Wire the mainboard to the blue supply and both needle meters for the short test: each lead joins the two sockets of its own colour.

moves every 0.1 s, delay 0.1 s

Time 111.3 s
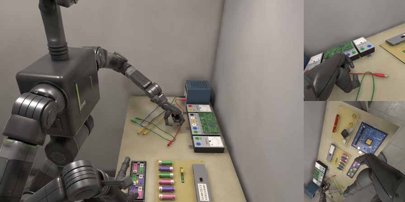C531 R484645372534529589517592464096t515488623i521606624m504606625r487607622l472604602e397651332 L531695501506592461400508505010t517470606i518435608m506456574r490460566l479461559e450635575

L494513463500531504500
L495514473500527504500
L497514481501522503500
L499511490501514502500
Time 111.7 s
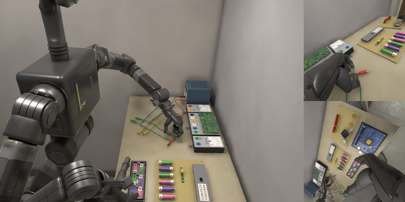C531 R484645372534529589517592464096t515488623i521606624m504606625r487607622l472604602e397651332 L526700486485592463410502544010t517470606i518435608m506456574r490460566l479461559e462635571

L499507495500508501500
hold
hold
hold
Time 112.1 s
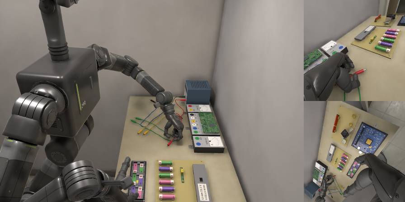C531 R484645372534529590517592464096t515488623i521606624m504606625r487607622l472604602e397651332 L525703483478592466417501556010t517470606i518435608m506456574r490460566l479461559e466637568

L500501500
L499502499
L498504498500501500500
L497504498
L497504498500501501500
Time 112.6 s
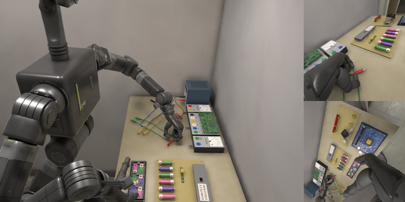C531 R484645372534529590517592464096t515488623i521606624m504606625r487607622l472604602e397651332 L525704483478592467417501556010t517470606i518435608m506456574r490460566l479461559e466637568

L497504497500501501500
L498504497
L498505498
L499505498
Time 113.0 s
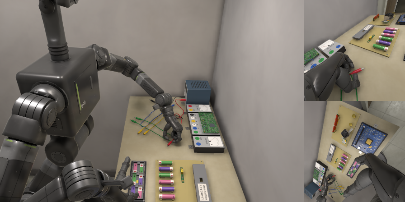C531 R484645372534529590517592464096t515488623i521606624m504606625r487607622l472604602e397651332 L524706482477591467418500557010t517470606i518435608m506456574r490460566l479461559e466638567

L499506498
L499505498
L499506499
L500506500
